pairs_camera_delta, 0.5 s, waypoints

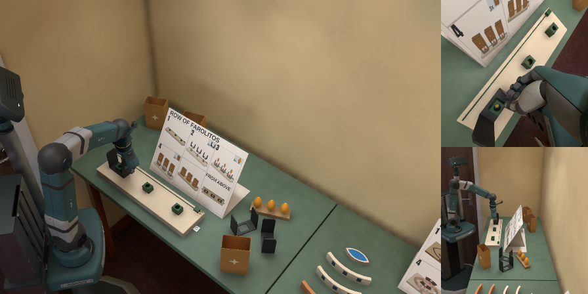R -397 71 1826, -45 27 85, 57 82 5, 11, tips 15 32 125, 24 57 125, 6 59 124. Base. Camera 1451, 2 -71 -70

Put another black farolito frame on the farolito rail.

position x=+0 y=+1 z=+1 grip=+18 thumb thumb_x=+0 thumb_y=-7 thumb_z=-1 index index_x=+0 index_y=+12 index_z=+0 middle middle_x=+0 middle_y=+10 middle_z=+1 | base forward=+0 left=+0 turn_left=+0.0
